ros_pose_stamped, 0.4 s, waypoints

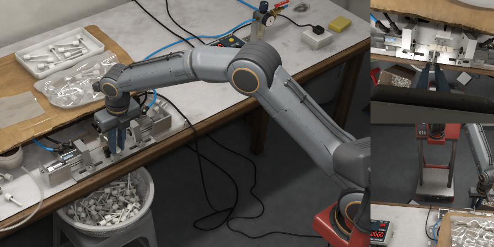R 743 300 75, 10 0 -99, 0 -100 0, 18. Camera -429 994 1383, 58 -47 -67, -61 -79 3
pose: {position: {x: 0.7425, y: 0.2997, z: 0.0747}, orientation: {x: 0.999, y: 0.001, z: 0.051, w: 0.002}}
gripper: {position: 0.0175}

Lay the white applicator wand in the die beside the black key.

pose: {position: {x: 0.7465, y: 0.2975, z: 0.0710}, orientation: {x: 0.999, y: -0.001, z: 0.049, w: 0.001}}
gripper: {position: 0.0119}
